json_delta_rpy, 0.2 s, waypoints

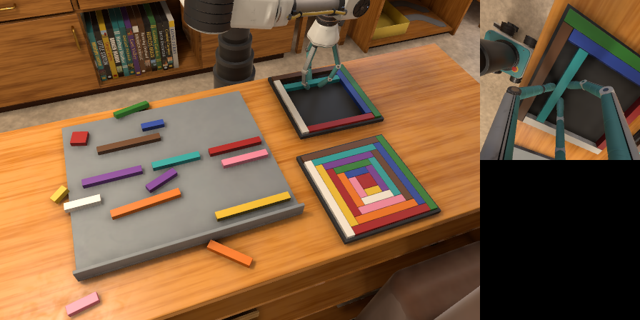R 354 121 21, 0 -1 -100, 100 -3 0, 28, tips 0 -16 200, 19 12 200, -19 12 201. Base. Camera 1135 -415 776, -58 24 -78, 33 94 4

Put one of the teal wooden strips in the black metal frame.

{"arm": {"position": {"x": 0.2, "y": -0.1, "z": -0.7}, "rotation": {"roll": -0.4, "pitch": -0.2, "yaw": 0.0}, "thumb": {"thumb_x": 0.0, "thumb_y": -1.0, "thumb_z": 0.0}, "index": {"index_x": 0.0, "index_y": 0.0, "index_z": 1.0}, "middle": {"middle_x": 0.0, "middle_y": 0.0, "middle_z": 1.0}}, "base": {"forward": -0.1, "left": 0.4, "turn_left": 0.0}}
